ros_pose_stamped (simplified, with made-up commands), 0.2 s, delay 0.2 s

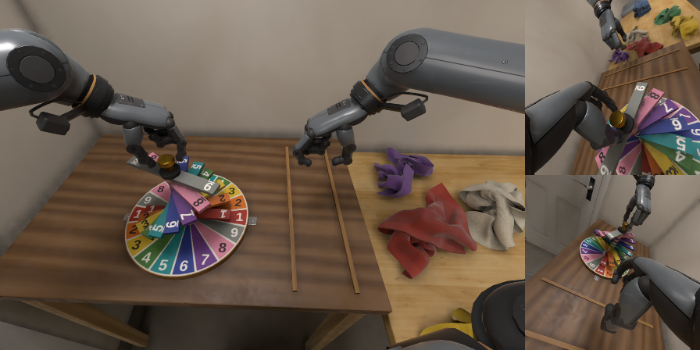R 442 -214 191, -14 2 -99, 36 93 -3, 24, tips 17 19 107, 26 74 109, 6 44 75, -13 41 66. L 507 96 216, 0 0 -100, -30 96 0, 22, tips 17 -20 123, 26 -73 125, 6 -44 75, -13 -40 66. Base. Camera 129 -19 525, 67 -15 -73, -22 -98 0
right_pose: {position: {x: 0.4422, y: -0.2144, z: 0.1906}, orientation: {x: -0.181, y: -0.981, z: 0.002, w: 0.070}}
right_gripper: {position: 0.0239}
right_thumb: {thumb_x: 0.0170, thumb_y: 0.0186, thumb_z: 0.1075}
right_index: {index_x: 0.0265, index_y: 0.0744, index_z: 0.1095}
right_middle: {middle_x: 0.0056, middle_y: 0.0437, middle_z: 0.0748}
right_ring: {ring_x: -0.0131, ring_y: 0.0406, ring_z: 0.0663}
left_pose: {position: {x: 0.5066, y: 0.0963, z: 0.2164}, orientation: {x: -0.150, y: 0.989, z: 0.000, w: 0.001}}
left_gripper: {position: 0.0218}
left_thumb: {thumb_x: 0.0170, thumb_y: -0.0203, thumb_z: 0.1234}
left_index: {index_x: 0.0259, index_y: -0.0735, index_z: 0.1250}
left_middle: {middle_x: 0.0056, middle_y: -0.0437, middle_z: 0.0748}
left_ring: {ring_x: -0.0131, ring_y: -0.0403, ring_z: 0.0665}
base: {forward: 0.0000, left: 0.0000, turn_left: 0.000}

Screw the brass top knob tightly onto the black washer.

right_pose: {position: {x: 0.4417, y: -0.2138, z: 0.1911}, orientation: {x: -0.181, y: -0.981, z: 0.002, w: 0.069}}
right_gripper: {position: 0.0240}
right_thumb: {thumb_x: 0.0177, thumb_y: 0.0186, thumb_z: 0.1078}
right_index: {index_x: 0.0270, index_y: 0.0743, index_z: 0.1096}
right_middle: {middle_x: 0.0056, middle_y: 0.0438, middle_z: 0.0742}
right_ring: {ring_x: -0.0133, ring_y: 0.0406, ring_z: 0.0664}
left_pose: {position: {x: 0.5036, y: 0.0957, z: 0.2173}, orientation: {x: -0.150, y: 0.989, z: -0.001, w: 0.001}}
left_gripper: {position: 0.0215}
left_thumb: {thumb_x: 0.0171, thumb_y: -0.0211, thumb_z: 0.1234}
left_index: {index_x: 0.0259, index_y: -0.0723, index_z: 0.1249}
left_middle: {middle_x: 0.0056, middle_y: -0.0437, middle_z: 0.0743}
left_ring: {ring_x: -0.0132, ring_y: -0.0403, ring_z: 0.0659}
base: {forward: 0.0000, left: 0.0000, turn_left: 0.001}
